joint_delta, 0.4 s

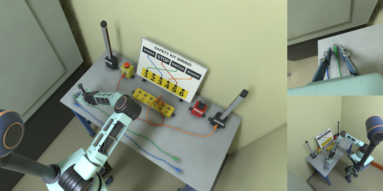R joints -15 72 50 107 31 -1 67, 213 561 851, -27 68 -68, 93 38 0, 30. Torso joints 413. Base. Camera 197 -212 2088, 28 37 -89, 81 -58 1

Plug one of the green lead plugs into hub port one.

R500511501496497493497500 B500500500
